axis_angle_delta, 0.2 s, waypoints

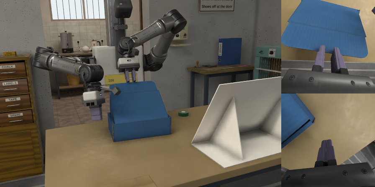R 667 -230 111, 21 2 -98, 87 -46 18, 0. L 493 -41 214, 50 -2 -87, -4 -100 0, 18. Base. Camera 1599 -323 431, -93 27 -24, 29 96 -3

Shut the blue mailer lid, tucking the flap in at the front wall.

right position: 3.7 1.9 -1.3; rotation: -0.20 0.43 0.88 14.8; gripper: 0.0
left position: 0.0 0.0 -0.1; gripper: 1.9
base: 0.0 0.0 0.0
